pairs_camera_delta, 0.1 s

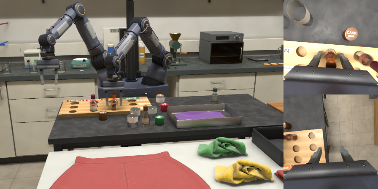R -490 -63 1591, 4 100 4, -99 5 -12, 59. L -147 49 1605, 3 99 11, -99 4 -12, 60. Base. Camera 550, -1 -96 -28

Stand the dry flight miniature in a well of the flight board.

R: position x=+0 y=+0 z=+0 | L: position x=+0 y=-3 z=+0 rotation rx=+0.0 ry=+0.0 rz=+0.1 | base forward=+0 left=+0 turn_left=+0.0
